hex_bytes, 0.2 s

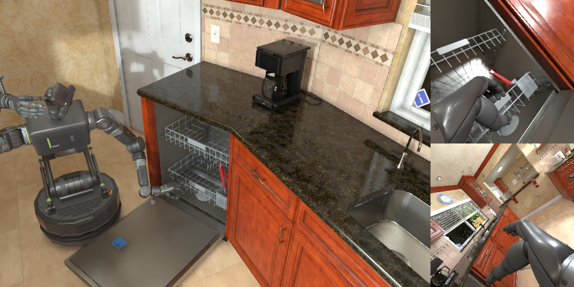R -728 687 1328, 96 10 26, 27 -13 -95, 96, tips 15 -12 123, 21 106 124, 4 106 125, -13 107 122, -28 104 102. L -194 1486 1643, 68 70 21, -67 71 -20, 40, tips 15 -19 124, 21 -74 125, 4 -74 125, -12 -75 122, -28 -76 109. Camera 1667, 1 55 83, 100 -2 0

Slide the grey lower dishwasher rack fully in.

8008008018018008000008008008008008008008008008008008008008008008008027F87F8800800800958800800800800800800800800800800800800800800800
